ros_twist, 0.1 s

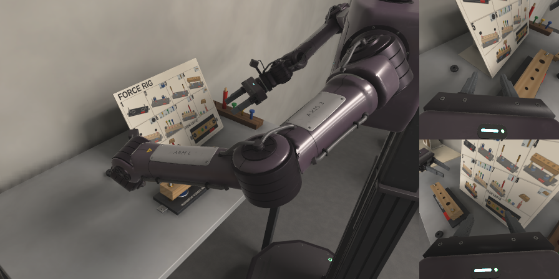R 438 -119 159, 67 47 -58, 57 -82 0, 70. L 572 256 105, 31 -76 -57, -93 -37 0, 51. Base. Camera 165 864 684, 28 -78 -55, -93 -37 5

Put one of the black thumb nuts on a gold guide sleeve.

right_twist: {linear: {x: 0.000, y: 0.000, z: 0.000}, angular: {x: 0.00, y: 0.00, z: 0.00}}
right_gripper: {position: 0.070}
left_twist: {linear: {x: 0.135, y: 0.049, z: -0.010}, angular: {x: -0.05, y: 0.02, z: 0.73}}
left_gripper: {position: 0.051}
cmd_vel: {linear: {x: 0.000, y: 0.000}, angular: {z: 0.00}}
